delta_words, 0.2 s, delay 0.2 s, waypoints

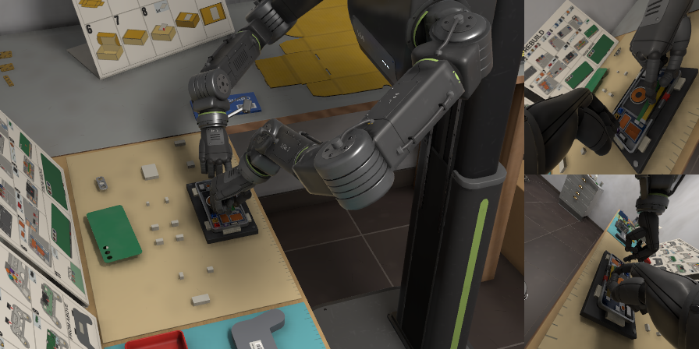R -82 1062 1347, 2 99 -14, 13 -14 -98, 0, tips 28 66 80, 24 93 101, 5 34 54, -8 32 50, -18 32 46. L -67 1037 1225, 0 100 0, 100 0 -5, 0, tips 18 -37 67, 15 -39 104, 5 -37 63, -9 -33 56, -19 -32 50. Base. Camera 1084, 0 61 79, 100 0 0

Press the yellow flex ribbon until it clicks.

R down 1 near 5 ccw 1t500500500i501500501m500500500r500500500l500499501 L right 0 tipaway 0t500500500i500499500m500500500r500500500l500500500 B500500500
